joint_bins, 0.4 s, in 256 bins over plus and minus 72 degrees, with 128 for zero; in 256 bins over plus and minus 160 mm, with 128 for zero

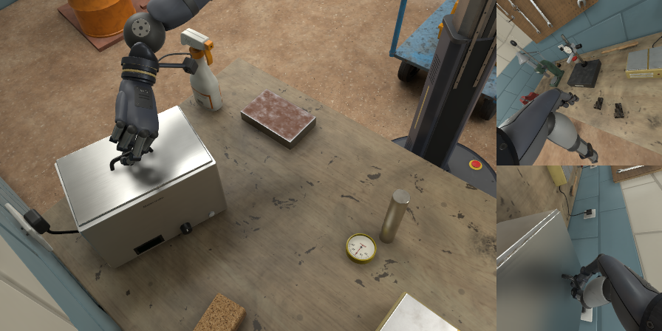R joints 119 94 -144 41 165 -38 -126, 378 -868 205, 31 -57 -76, 92 39 8, 0, tips 15 37 124, 23 49 125, 7 55 125, -10 40 62, -21 39 56. L joints 87 13 -74 99 52 -100 77, 542 -31 338, 0 0 -100, -100 0 0, 96, tips 15 12 123, 21 -106 124, 4 -106 125, -13 -107 122, -28 -104 102. Torso joints 861. Camera 872 -608 827, -58 -5 -81, 4 99 -9

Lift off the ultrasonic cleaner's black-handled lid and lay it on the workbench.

126 131 144 131 107 126 139 0 128 128 128 128 128 128 128 128 128 128 128 126 128 128 126 128 128 128 128 128 128 128 255 128 128 128 128 128 128 128 128 128 128 128 128 128 128 128 128
